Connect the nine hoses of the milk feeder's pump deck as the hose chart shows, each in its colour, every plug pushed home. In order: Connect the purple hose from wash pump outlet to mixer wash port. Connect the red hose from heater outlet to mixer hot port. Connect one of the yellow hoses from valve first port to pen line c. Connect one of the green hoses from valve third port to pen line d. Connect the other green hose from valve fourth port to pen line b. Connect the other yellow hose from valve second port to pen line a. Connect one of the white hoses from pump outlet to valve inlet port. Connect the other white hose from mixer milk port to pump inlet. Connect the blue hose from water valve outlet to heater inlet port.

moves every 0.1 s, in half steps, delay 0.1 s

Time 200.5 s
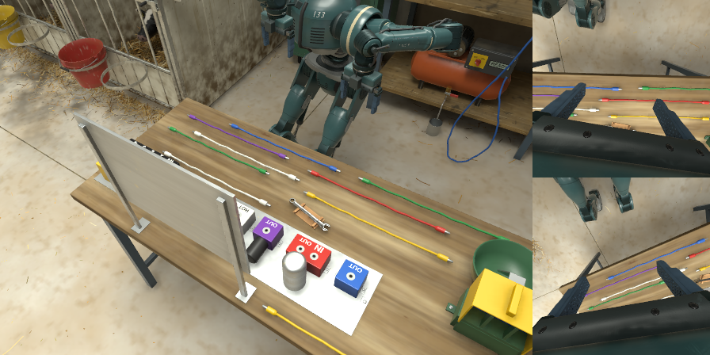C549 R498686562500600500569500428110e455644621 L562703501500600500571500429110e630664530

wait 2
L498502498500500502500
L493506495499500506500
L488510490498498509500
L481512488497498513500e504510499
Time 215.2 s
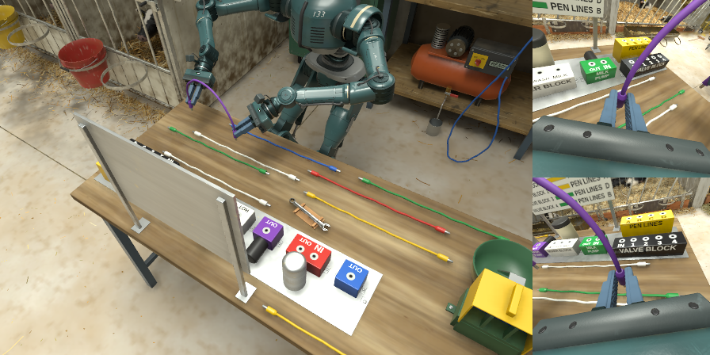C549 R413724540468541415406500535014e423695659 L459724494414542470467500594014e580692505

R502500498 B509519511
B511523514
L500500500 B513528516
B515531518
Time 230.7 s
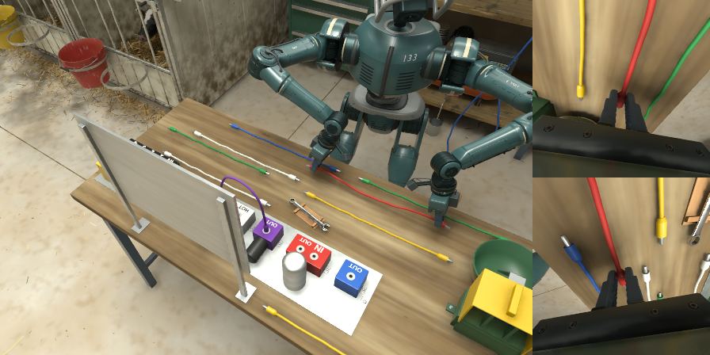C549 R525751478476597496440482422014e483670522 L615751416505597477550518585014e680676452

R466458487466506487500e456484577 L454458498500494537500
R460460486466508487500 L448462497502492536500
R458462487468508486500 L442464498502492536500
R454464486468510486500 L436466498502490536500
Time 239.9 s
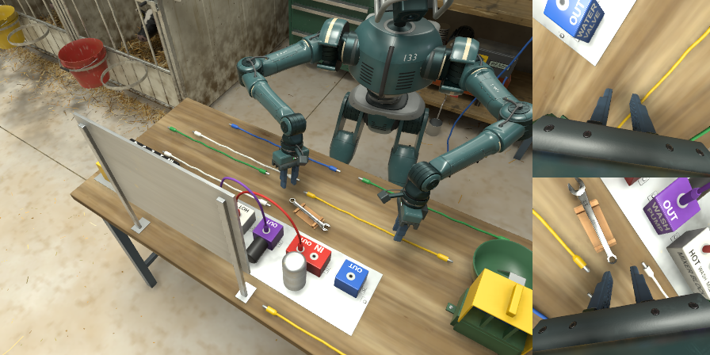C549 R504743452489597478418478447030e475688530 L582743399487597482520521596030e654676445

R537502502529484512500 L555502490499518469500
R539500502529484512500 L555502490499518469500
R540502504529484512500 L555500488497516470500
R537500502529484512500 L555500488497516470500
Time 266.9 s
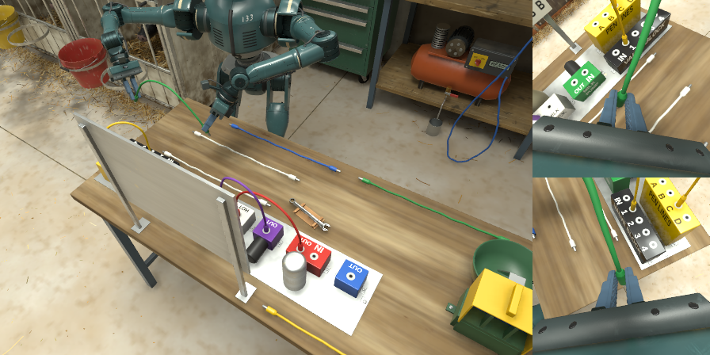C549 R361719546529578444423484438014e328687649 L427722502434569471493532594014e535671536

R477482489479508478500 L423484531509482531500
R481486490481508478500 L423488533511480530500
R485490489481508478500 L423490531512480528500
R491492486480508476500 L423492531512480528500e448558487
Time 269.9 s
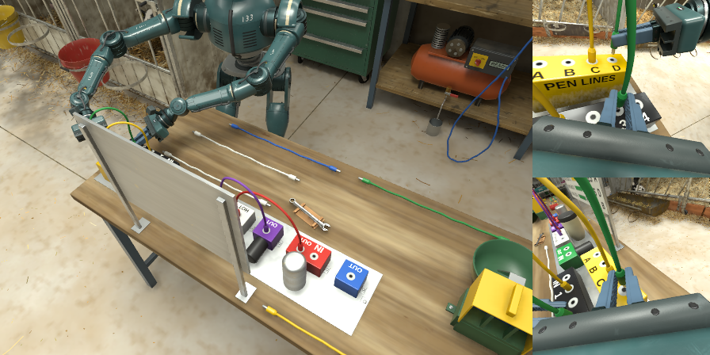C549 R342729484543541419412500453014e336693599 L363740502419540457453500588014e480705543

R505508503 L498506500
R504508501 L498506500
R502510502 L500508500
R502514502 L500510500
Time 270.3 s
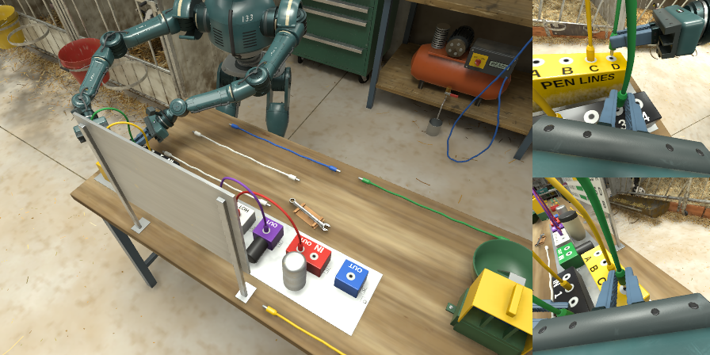C549 R342731484543540419412500453014e336694600 L363741502419540457453500588014e479706543

R500514500 L500512500e498504502
R500514500 L500512500e497504503
R500518500 L500516498500498500500e495506505
R500526500502500502500 L500522498
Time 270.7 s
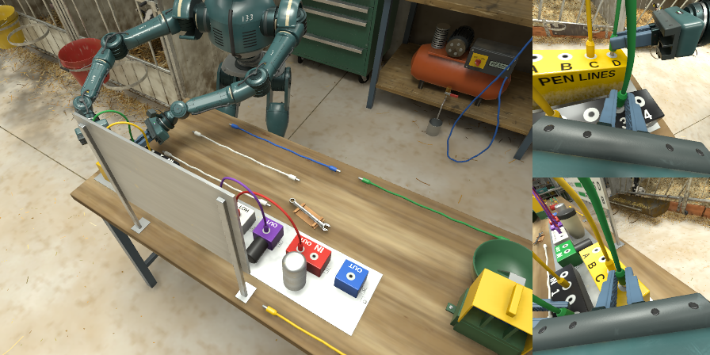C549 R342734484543539419412500453014e336696600 L363743502419540457453500588014e478707544

R500536500504498501500 L501530496502498498500
R498546500 L501538494
R498550500 L501540494
R498560500 L500550492
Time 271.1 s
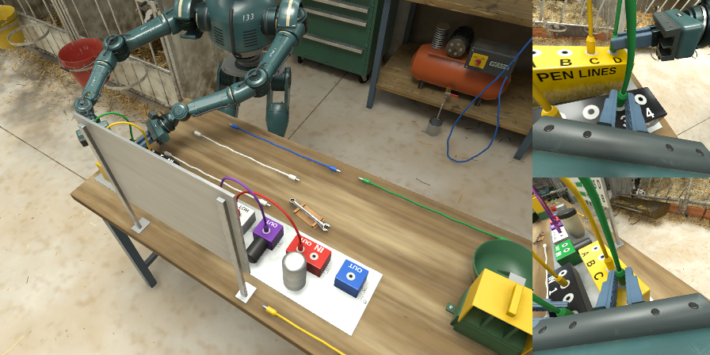C549 R342735484544537418412499453014e337699599 L363745502418538456453500588014e478710546

R496566501511498502500 L500554492505498493500
R498562500513498503500 L502552489506498490500
R498562498518500506500 L502550489509498486500
R498560498520498508500 L500550490510498481500
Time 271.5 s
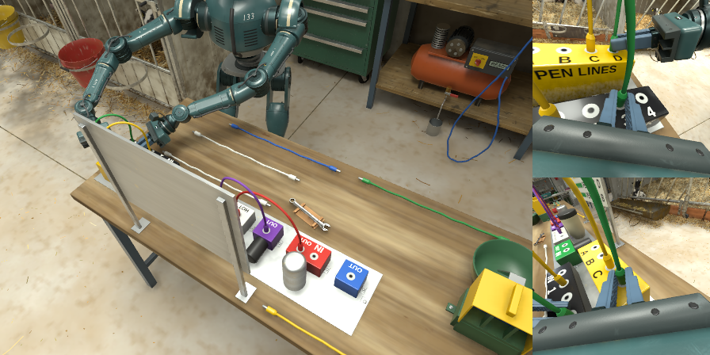C549 R342737484544537418412500453014e338700598 L363747502418538456453500588014e477711546

R498552498516498507500 L502544491507498486500
R500540498509498504500 L503536493503498493500
R500528498505500503500 L501524496501498496500
R502516500502500502500 L502514498502498498500
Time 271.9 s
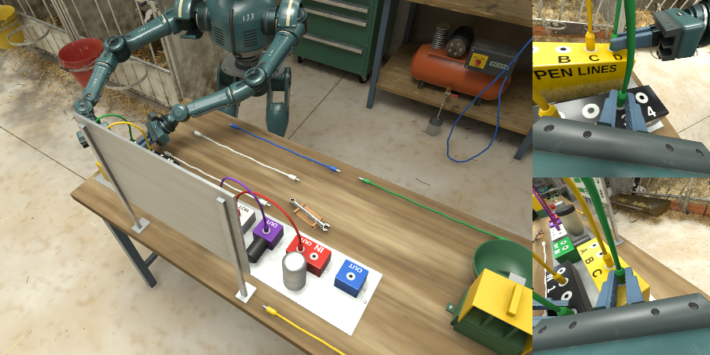C549 R342737485544539419412500452014e337699598 L363747502419540457453500588014e477709545

R502504500502500502500 L502504500500500498500
R502494500500500502500 L500494502500500500500
R502492500 L500492502
hold
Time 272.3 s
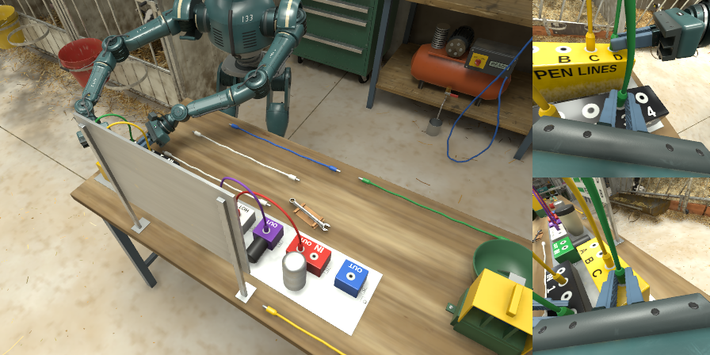C549 R342737485544540419412500453014e336698600 L363747502419540457453500588014e478710545

hold
R504492499498500498513 L502492502498500500513
hold
hold
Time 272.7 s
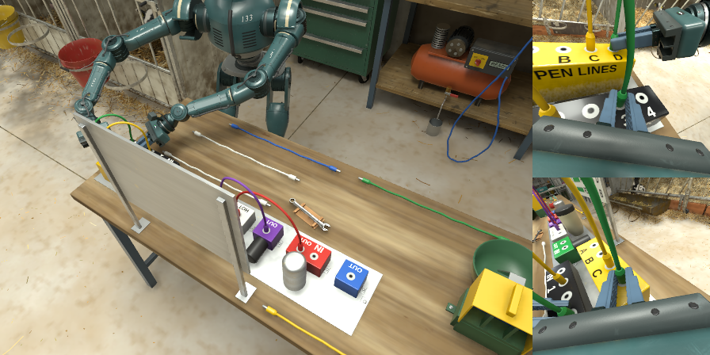C549 R343736484544539419412500453024e336697599 L363745502419540456453501588024e478709545

hold
R492502512 L511504506502500498500e514492489
R481492533e483486534 L532496517505500493500
R473478553 L551488526508500488500
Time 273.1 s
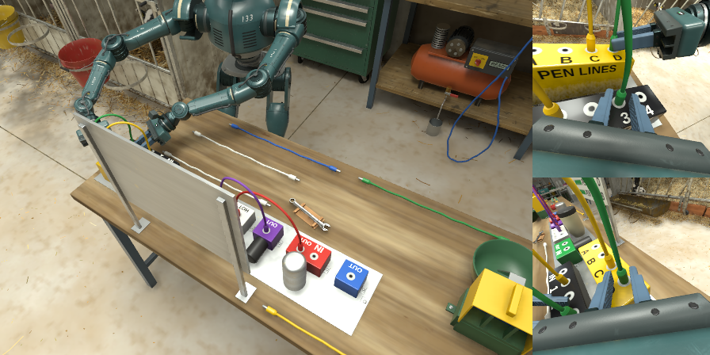C549 R342736486544539419412500453027e336698601 L365745503420541457453500588027e480708544

R472462570 L558486530509500484500
R481452580 L555488529507502484500
R492446586 L551488526507502486500
R513458587 L539490518506500490500
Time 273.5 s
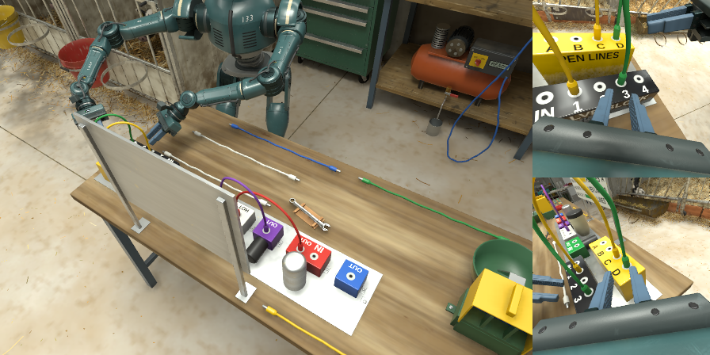C549 R337725504543539419412500453027e328690621 L378741510425553460453500588027e493700536

R536478588 L525492511
R550490589500500500500 L514496509502500498500
R559494590 L513496505500500498500
R564498586502498502503 L517494504499502496503
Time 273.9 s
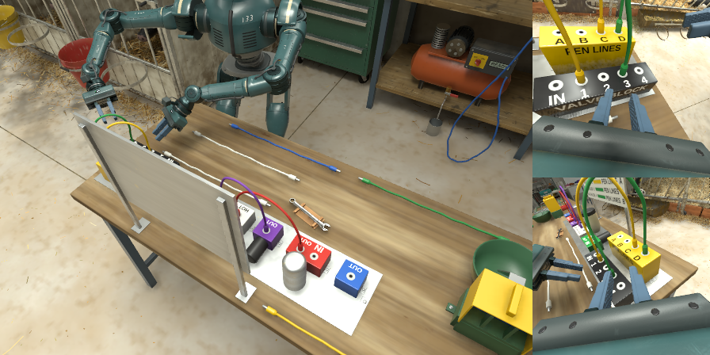C549 R346722524543539418411500454027e327689643 L382740513426555461453500588027e497699535

R569502579507498505500 L528496498499506494500
R575508563514498507500 L546502488497510486500e534458488
R577514544521496510500 L567506477495516479500
R573518527523496513500 L578506471494520473500
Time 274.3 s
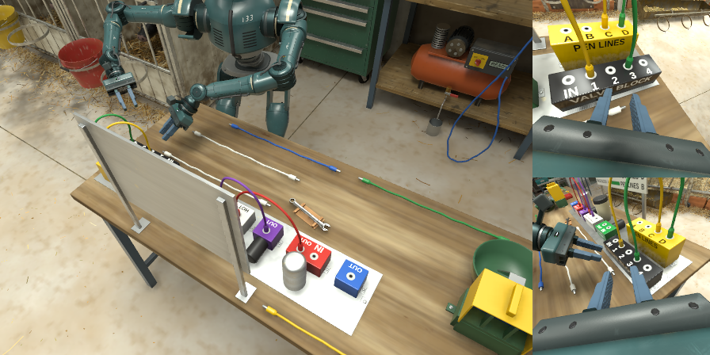C549 R362723539542549423412499452030e329688654 L392739510429561465460507591030e504690533

R566518512526498517500 L581508468494524471500
R561518505528498516500 L581506466494524471500
R556518502526498517500 L579506466494522471500
R556518504526498517500 L579508466494522471500
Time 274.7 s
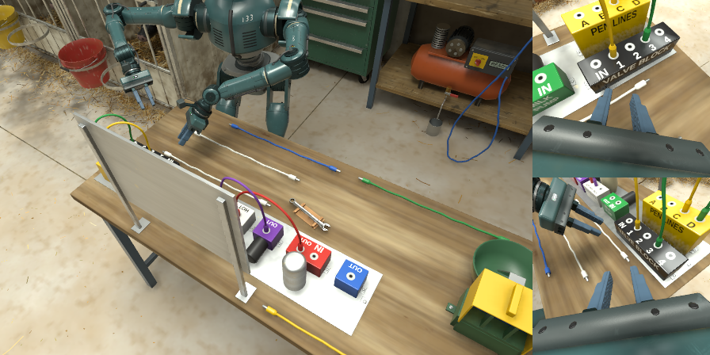C549 R376727541535568436413497450030e327688645 L409741503439574472479518596030e514680532

R558518504526498517500 L581506466496524470500
R558518504526498517500 L581506468496524470500
R559516506526498515500 L579506466494522471500
R559516508526498515500e510478408 L581506466492522471500e514496499
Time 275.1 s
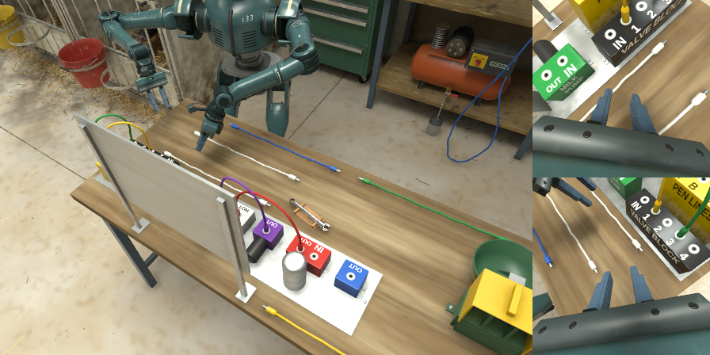C549 R389731542526583451414497448030e327687627 L427742496452585479500524597030e522678532

R557516506526498517500 L582504464492524471500e523488503
R557514506526498517500 L582504464494524471500e519484504
R559516508526498517500 L580504464494522471500e519490504
R559516508526498517500 L580504464494522471500e519496504
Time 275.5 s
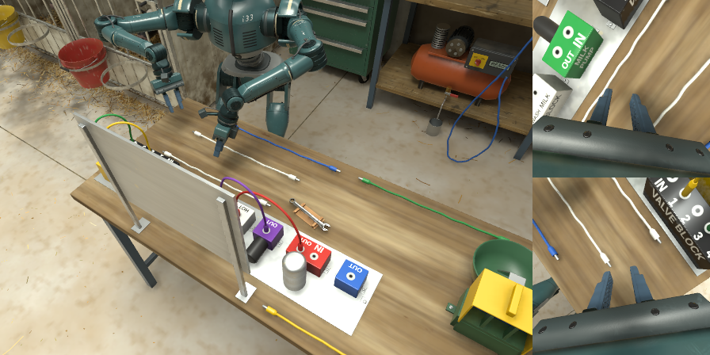C549 R401734544515594469416496446030e333681605 L445743489468593481522527594030e527676533

R557514506526496515500 L582502464494522471500e517494504
R557514506526496515500 L582502464494522471500e515492505
R557514508526498515500 L580502464492522471500e511488504
R559512508526498517500 L582502462492522471500
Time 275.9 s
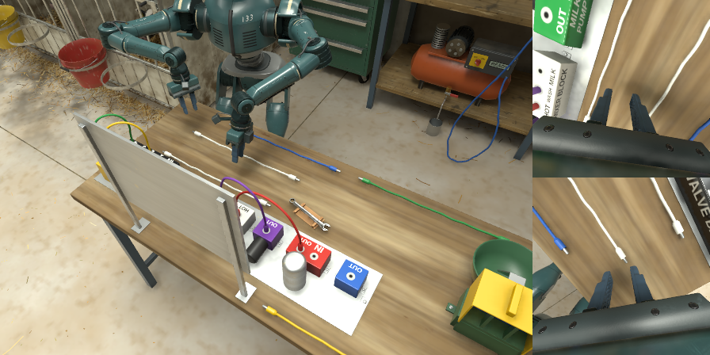C549 R414738545504599488417497444030e346678586 L464743481486597480544524587030e531674534

R557512508526498517500 L582502462494522471500
R557512508526498515500 L582502462494522471500
R557512508526498515500 L580500462494522471500
R557512506526498517500 L580500462494522473500
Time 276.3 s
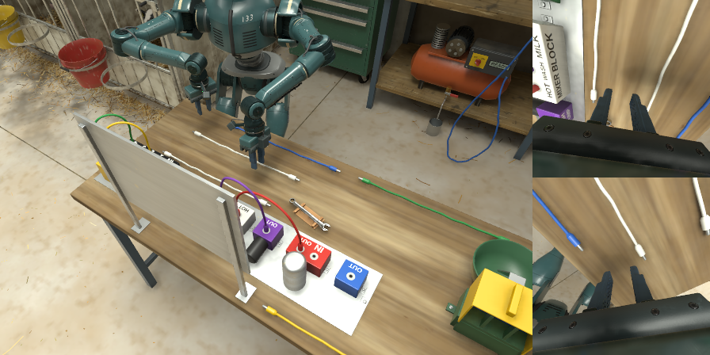C549 R425740547493600506418498442030e358677574 L480744474502597477560517578030e533673535

R557512506526498517500 L582500462494522473500
R555510506524498515500 L580500462494522473500
R551508507521498514500 L570500466492520475500
R542508505519498512500 L559500471493516479500
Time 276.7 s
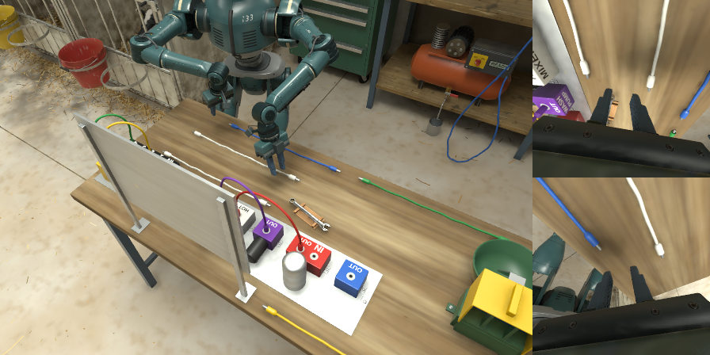C549 R438742548479594527420499440030e382680562 L499744465519593470576505565030e537673536

R531506503514498509500 L542500478497512484500
R519504502507498505500 L526498488498508490500
L511498495
R500500500500500500500 L502500500500500498500
